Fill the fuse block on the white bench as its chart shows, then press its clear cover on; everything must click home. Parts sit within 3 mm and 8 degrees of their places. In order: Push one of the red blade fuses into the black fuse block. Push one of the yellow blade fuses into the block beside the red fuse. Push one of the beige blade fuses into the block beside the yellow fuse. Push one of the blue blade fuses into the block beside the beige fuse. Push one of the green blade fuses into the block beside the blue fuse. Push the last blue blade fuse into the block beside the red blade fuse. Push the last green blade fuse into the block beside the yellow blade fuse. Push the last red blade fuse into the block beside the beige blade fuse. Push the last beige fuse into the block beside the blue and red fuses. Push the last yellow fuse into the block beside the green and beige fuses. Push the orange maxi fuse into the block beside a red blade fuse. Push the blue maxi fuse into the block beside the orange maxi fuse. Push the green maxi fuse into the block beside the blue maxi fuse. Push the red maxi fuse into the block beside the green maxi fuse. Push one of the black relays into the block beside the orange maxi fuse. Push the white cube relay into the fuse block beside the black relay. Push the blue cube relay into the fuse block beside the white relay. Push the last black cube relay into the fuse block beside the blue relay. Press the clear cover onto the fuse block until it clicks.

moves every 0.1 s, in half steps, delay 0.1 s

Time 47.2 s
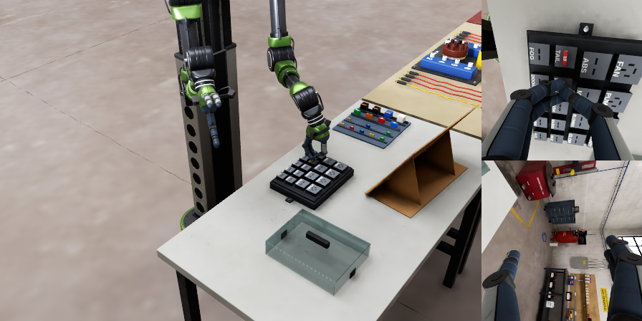C536 R472679541523517404504401483126t500425646i512574647m488574647e446711653 L555769624493600506575510434000t500505643i512495644m488497643e529709717

L499500504t500503500i500498500m500498500
L501490504t500504500i500496500m500496500
L505466513500494500500t500505500i500495500m500495501
L512444524500488500500t500510501i500491501m500491502
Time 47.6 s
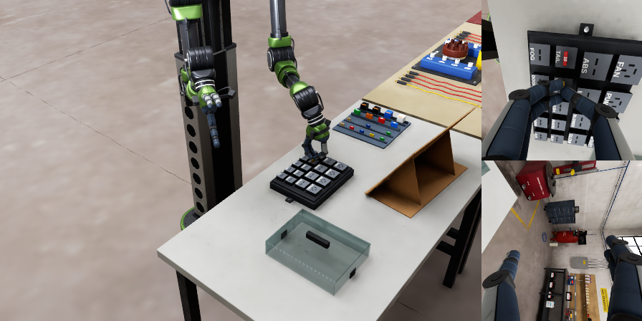C536 R472679541523517404504401483126t500425646i512574647m488574647e446711653 L556767624493600506575510435000t500509643i512492644m488494643e529710717

L526444549500474500500t500509502i500491502m500491503
L540460575500464500500t500507502i500493502m500492503
L550480593500456500500m500495502
L554492598500454502500i500498501m500497501
